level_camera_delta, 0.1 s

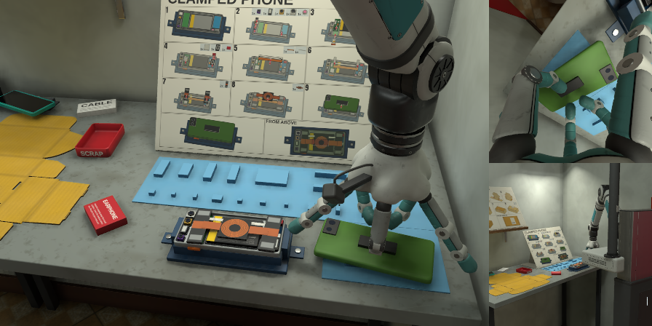R 169 446 461, 0 100 0, 35 0 94, 30, tips 0 -23 132, 111 -36 131, 13 19 132, -14 19 133, -113 -37 129. Base. Camera 485, -2 57 82, 100 4 0

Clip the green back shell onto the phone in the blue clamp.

R500503500500500500499t500500500i502499498m500500501r500500499l500500500 B500500500
